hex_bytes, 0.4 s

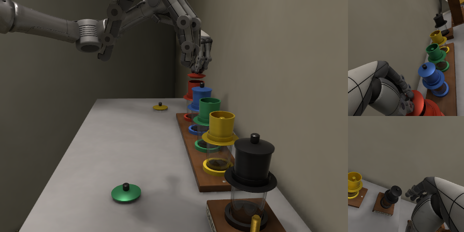R -38 48 412, 0 100 0, 97 0 -22, 104, tips 9 -10 133, 25 112 135, 7 113 135, -11 113 131. L 76 152 927, 6 100 -6, -73 9 68, 5, tips 17 -39 134, 26 -59 135, 7 -60 136, -11 -46 61. Camera 344, 1 32 95, 100 -2 0

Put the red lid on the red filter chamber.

8028008008008007FF0008008008008008008008008008008008008007E881D8D08008007FFFFF800800800800800800800800800800800800
